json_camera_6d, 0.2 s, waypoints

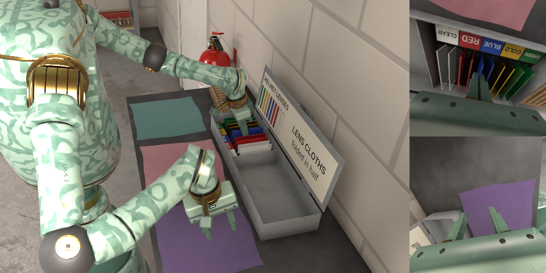R 37 215 956, 25 75 61, -94 34 -2, 50. L 134 -16 1379, 24 75 62, -24 -57 78, 2. Base. Camera 861, 0 -81 -59
{"right": {"position": [0.037, 0.215, 0.956], "rotation": [0.221, 0.572, -0.790, -0.942, 0.335, -0.021], "gripper": 0.050}, "left": {"position": [0.134, -0.016, 1.379], "rotation": [-0.939, 0.342, -0.042, -0.244, -0.573, 0.783], "gripper": 0.002}, "base": [0.000, 0.000, 0.000]}

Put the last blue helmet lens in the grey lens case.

{"right": {"position": [0.037, 0.215, 0.956], "rotation": [0.221, 0.572, -0.790, -0.942, 0.335, -0.021], "gripper": 0.050}, "left": {"position": [0.134, -0.012, 1.383], "rotation": [-0.939, 0.342, -0.042, -0.244, -0.573, 0.783], "gripper": 0.004}, "base": [0.000, 0.000, 0.000]}
